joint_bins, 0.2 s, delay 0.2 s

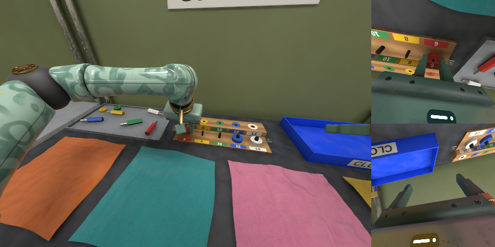R joints 136 73 -94 119 -116 59 -162, 645 -274 130, 74 34 -58, -37 93 8, 110. L joints 131 37 -97 106 115 -100 105, 630 153 30, 34 2 -94, -8 100 0, 29. Torso joints 77. Base. Head 20 36. Camera 286 30 317, 76 28 -58, 34 -94 0

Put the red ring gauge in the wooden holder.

128 128 128 128 128 128 128 255 128 128 128 128 128 128 128 0 128 128 128 128 128 128
